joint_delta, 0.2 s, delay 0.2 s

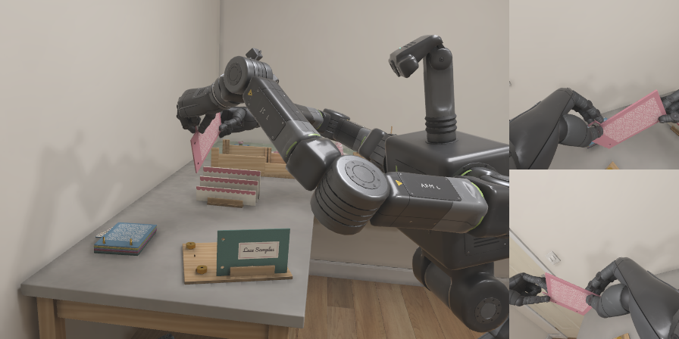R joints 132 79 -104 122 -118 26 -64, 545 -224 305, 43 86 -27, 90 -41 12, 0, tips 15 41 124, 24 52 126, 6 53 124, -10 41 57, -22 41 52. L joints 108 16 -59 78 78 -63 51, 603 -88 325, -1 -62 -79, -91 32 -25, 1, tips 15 -39 125, 25 -55 126, 7 -55 125, -10 -43 56, -22 -42 51. Torso joints 165. Base. Camera 633 942 477, -15 -96 -23, -99 15 4

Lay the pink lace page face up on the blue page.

R501500499500503499496500t507541474i494476488m498480488r499501498l500500500 L500500500500500500500513t500507499i500493500m500495499r500501504l500501503
